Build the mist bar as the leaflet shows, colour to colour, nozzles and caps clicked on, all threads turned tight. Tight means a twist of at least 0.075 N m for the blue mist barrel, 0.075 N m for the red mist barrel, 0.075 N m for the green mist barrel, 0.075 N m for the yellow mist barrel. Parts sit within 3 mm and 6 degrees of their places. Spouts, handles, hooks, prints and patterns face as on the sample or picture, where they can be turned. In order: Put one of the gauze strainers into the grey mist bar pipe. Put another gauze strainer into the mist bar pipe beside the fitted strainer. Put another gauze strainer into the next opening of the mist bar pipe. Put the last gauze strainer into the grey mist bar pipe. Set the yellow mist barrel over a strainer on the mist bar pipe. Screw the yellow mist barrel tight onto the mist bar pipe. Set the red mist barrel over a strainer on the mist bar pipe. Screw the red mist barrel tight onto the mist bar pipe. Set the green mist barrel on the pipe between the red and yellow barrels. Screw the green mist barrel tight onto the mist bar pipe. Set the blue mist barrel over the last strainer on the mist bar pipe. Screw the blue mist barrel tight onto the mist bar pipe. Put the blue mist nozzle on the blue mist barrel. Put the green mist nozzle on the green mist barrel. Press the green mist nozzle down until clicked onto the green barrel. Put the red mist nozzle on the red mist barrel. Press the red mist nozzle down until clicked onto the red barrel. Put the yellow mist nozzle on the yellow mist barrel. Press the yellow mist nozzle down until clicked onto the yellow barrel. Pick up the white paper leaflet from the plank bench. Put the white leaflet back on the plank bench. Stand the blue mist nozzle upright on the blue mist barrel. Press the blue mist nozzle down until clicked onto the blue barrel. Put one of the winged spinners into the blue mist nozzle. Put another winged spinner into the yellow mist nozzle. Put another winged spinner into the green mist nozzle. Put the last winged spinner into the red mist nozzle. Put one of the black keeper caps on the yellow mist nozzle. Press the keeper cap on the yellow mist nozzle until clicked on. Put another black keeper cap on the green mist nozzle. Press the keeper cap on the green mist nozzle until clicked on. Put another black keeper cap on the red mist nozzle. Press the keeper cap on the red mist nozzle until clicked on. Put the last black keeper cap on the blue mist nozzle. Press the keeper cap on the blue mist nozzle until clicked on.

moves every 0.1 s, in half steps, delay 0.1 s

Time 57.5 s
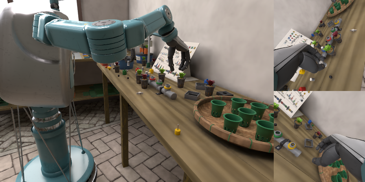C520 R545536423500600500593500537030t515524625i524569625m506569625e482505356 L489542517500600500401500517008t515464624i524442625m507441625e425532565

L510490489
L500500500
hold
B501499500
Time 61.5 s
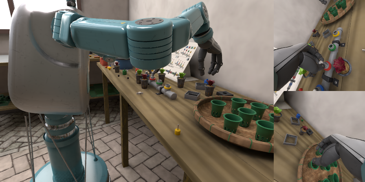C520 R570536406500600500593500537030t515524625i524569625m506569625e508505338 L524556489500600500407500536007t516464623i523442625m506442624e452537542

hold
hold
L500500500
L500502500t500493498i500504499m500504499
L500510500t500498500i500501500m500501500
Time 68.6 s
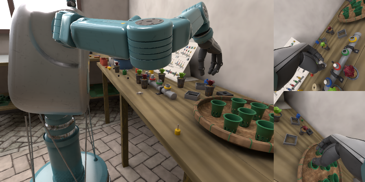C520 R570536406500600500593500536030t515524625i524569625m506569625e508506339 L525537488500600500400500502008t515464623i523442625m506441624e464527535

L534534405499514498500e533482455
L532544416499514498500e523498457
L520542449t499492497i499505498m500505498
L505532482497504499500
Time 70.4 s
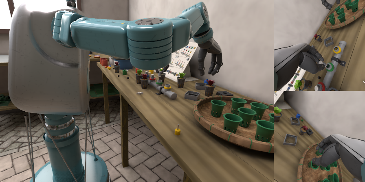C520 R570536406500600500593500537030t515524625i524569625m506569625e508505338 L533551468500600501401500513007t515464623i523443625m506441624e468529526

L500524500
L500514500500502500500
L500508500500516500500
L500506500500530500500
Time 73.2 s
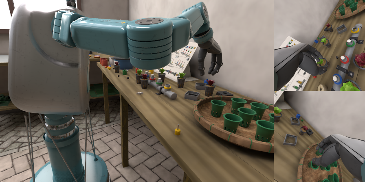C520 R570536406500600500593500537030t515524625i524569625m506569625e507505338 L526542512500600500400500509030t515475624i524431625m507430625e449525553

L483492608500478500500
L485494607500478500500e451484538
L485496607500480500500
L483498608501480502500
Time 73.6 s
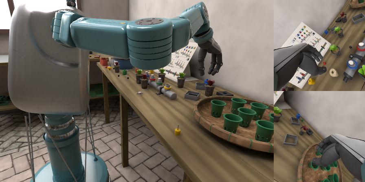C520 R570536406500600500593500537030t515524625i524569625m506569625e508505338 L523541535500600500400500493030t515475624i524431625m507430626e438522562

L483502608503478501500
L485506607502478499500
L485510607500478500500
L482512606500478500500
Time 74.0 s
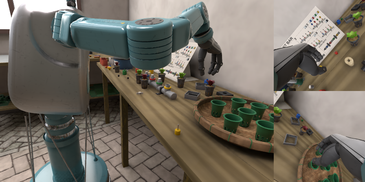C520 R570536406500600500593500537030t515524625i524569625m506569625e508505338 L520541556500600500402500479030t515475624i524431625m507430625e431521565

L482516606500478500500
L484520605502478499500
L486526604502478499500
L484530602500478500500
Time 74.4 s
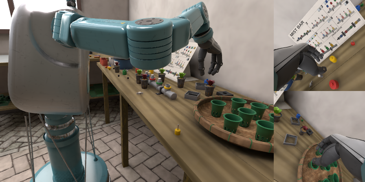C520 R570536406500600500593500537030t515524625i524569625m506569625e508505338 L516546582500600500408500461030t515475624i524431625m507430626e424520568

L485536600500478500500
L487540591503480501500e498498501
L492538558
L496528519502496499500
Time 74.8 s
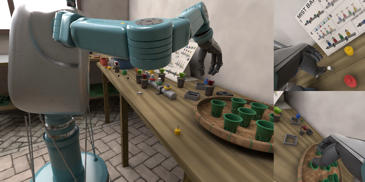C520 R570536406500600500593500537030t515524625i524569625m506569625e508506338 L513554600500600500414500450030t515475624i524431625m507430626e424520568

L500518500
hold
hold
hold
hold
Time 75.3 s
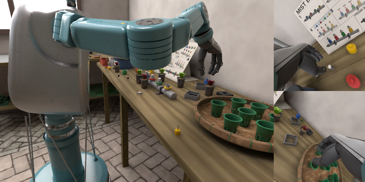C520 R570536406500600500593500537030t515524625i524569625m506569625e508506338 L513556600500600501414500449030t515475624i524431625m507430626e424521568

hold
L501500497
hold
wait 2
L498520501
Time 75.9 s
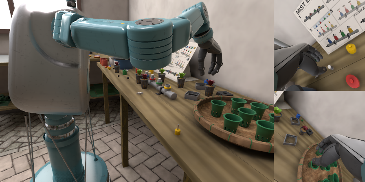C520 R570536406500600500593500537030t515524625i524569625m506569625e508506338 L513556600500600501414500449030t515475624i524431625m507430626e423521568

L498540501498500501500
L498550501
L500548500
L500542500
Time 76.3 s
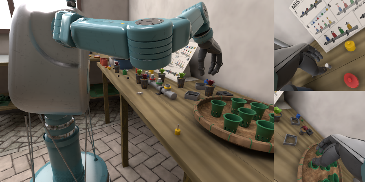C520 R570536406500600500593500537030t515524625i524569625m506569625e508506338 L513564600499600500414499449030t515475624i524431625m507430626e423524567

L500534500
L500524500
L500514500
L500506500
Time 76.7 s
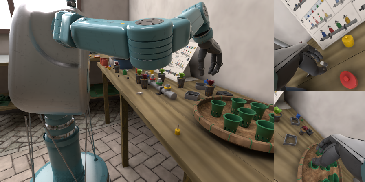C520 R570536406500600500593500537030t515524625i524569625m506569625e508506338 L513571600500600500414500449030t515475624i524431625m507430626e423526566

hold
hold
L500502500t500497500i500502500m500503500
Lt500492500i500508500m500509500
Lt500488500i500511500m500512500
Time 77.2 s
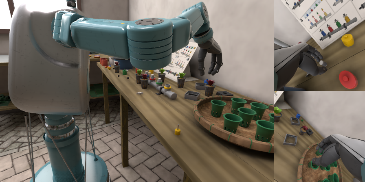C520 R570536406500600500593500537030t515524625i524569625m506569625e508506338 L513572600500600500414500449026t515474624i524432625m507432626e423526566

Lt500499500i500501500m500501499
Lt500494498i500502499m500503498
Lt500497500i500504500m500503500
Lt500498500i500502500m500502500
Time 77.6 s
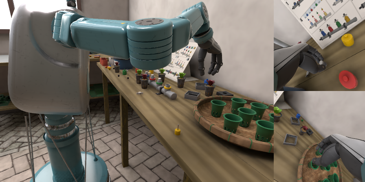C520 R570536406500600500593500537030t515524625i524569625m506569625e508506338 L513572600500600500414500449012t515466624i524438625m507439624e423526566

L500496500t500495498i499503499m499502499
L500484500500502500500t501490496i499503498m499503498
L501468494
L507452470500506500500t501492498i499505499m500504499
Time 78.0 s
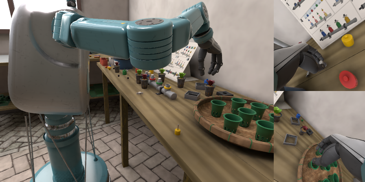C520 R570536406500600500593500537030t515524625i524569625m506569625e508506338 L513570600500600500414500450008t515464623i524440625m506441624e423526566

L511442443500510500500
L514440422500512500500
L515444412500512500500i499506498m500504498
L518448406500512500500
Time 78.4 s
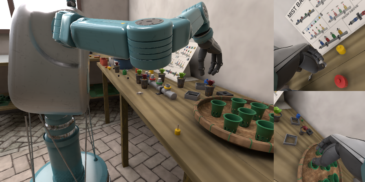C520 R570536406500600500593500537030t515524625i524569625m506569625e508506338 L515559589500600500411500455008t515464623i523440625m506442625e423523567

L519450403498512501500e522488498
L518454401498512501500
L518456401498514501500
L519460400500514500500
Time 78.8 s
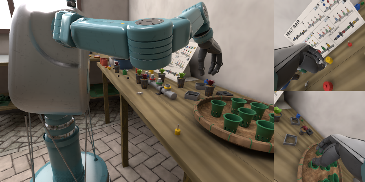C520 R570536406500600500593500537030t515524625i524569625m506569625e508506338 L519547565500600500407500464008t515464623i523440625m506442624e429521566

L518462398500512500500
L520464397498512501500
L520466397498512501500t501491497m500504499
L519470396500512500500
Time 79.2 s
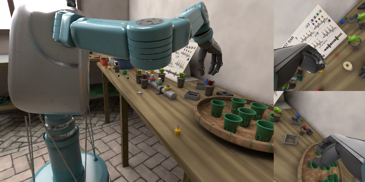C520 R570536406500600500593500536030t515524625i524569625m506569625e508506339 L523538543500600500404500473008t515464623i523440625m506442624e440521561

L519472396500514500500
L519476396497514499500e557488464
L521480394497512499500e557486459
L521484394500512500500
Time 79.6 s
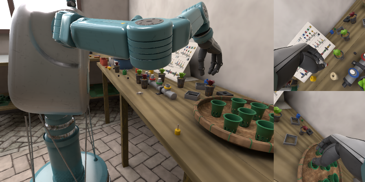C520 R570536406500600500593500536030t515524625i524569625m506569625e508506338 L527533523500600500402500482007t515464623i523440625m506442625e449519555

L520486393500512500500
L520492393500512500500
L520496393500512500500
L520502393499514498500
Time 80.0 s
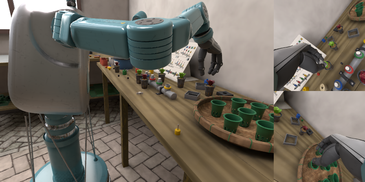C520 R570536406500600500593500536030t515524625i524569625m506569625e508505338 L531530497499600500400499492007t515464623i523440625m506442625e465517540

L520508393499514498500e542482443
L520516393500512500500e537474446
L521522394500512500500e534484438
L520530397499512498500
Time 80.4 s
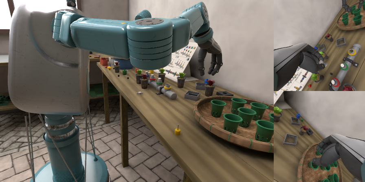C520 R570536406500600500593500537030t515524625i524569625m506569625e508505338 L536533474499600501400499501007t515464623i523440625m506442625e473513527

L518540401499512498500
L517548404498512501500e519504436
L515552412500512500500e516486450
L509544447499508498500e508486476
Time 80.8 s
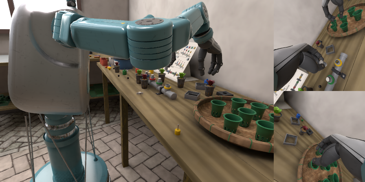C520 R570536406500600500593500536030t515524625i524569625m506569625e508505338 L539542452499600500401499510007t515464623i523440625m506442625e477513513

L504532483e502496499
L501516502
hold
L498500501
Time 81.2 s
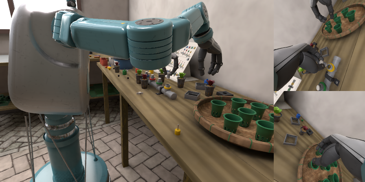C520 R570536406500600500593500537030t515524625i524569625m506569625e508506339 L540548448500600500401500513007t515464623i524440625m506442625e478513513

hold
L500502500
L501514502e499494503
L501526502e500488507
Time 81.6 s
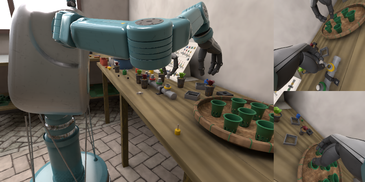C520 R570536406500600500593500537030t515524625i524569625m506569625e508505338 L540548448500600500401500513007t515464623i524440625m506442625e478513513

L501530502e501486509
L500530500t500491498m500504498e502488506
L501522502e500490504
L498512501500502500500e500492504
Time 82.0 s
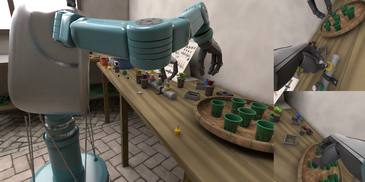C520 R570536406500600500593500537030t515524625i524569625m506569625e508505338 L540554448500600500401500513008t515464624i523440625m506442625e478510514

L498508501500516500500e498496511
L501506502500530500500
L501506502500536500500
L500504500500534500500
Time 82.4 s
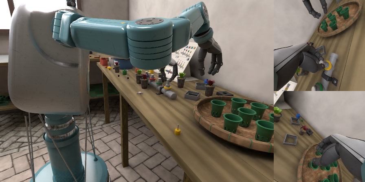C520 R570536406500600500593500537030t515524625i524569625m506569625e507505338 L540556449500600500404500527008t515464624i524440625m506442625e477510517

L500502500500522500500
L500500500
hold
hold
